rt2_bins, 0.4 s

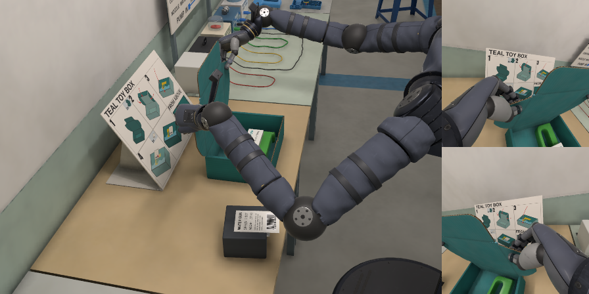R 731 -72 249, -20 76 -61, 97 25 0, 1, tips 15 37 124, 21 53 126, 4 53 125, -13 51 122, -28 51 109. L 651 220 248, 21 -76 -62, -96 -27 0, 0, tips 15 -39 124, 21 -53 125, 4 -54 125, -12 -52 122, -28 -52 109. Base. Camera 0 1152 966, 43 -68 -59, -87 -49 -6

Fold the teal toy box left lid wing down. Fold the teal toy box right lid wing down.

0 122 128 128 126 127 88 255 128 137 125 127 122 126 128 125 127 129 126 127 129 127 127 122 125 128 128 128 167 255 129 125 127 128 130 127 128 129 128 128 129 127 128 128 128 128 128 128
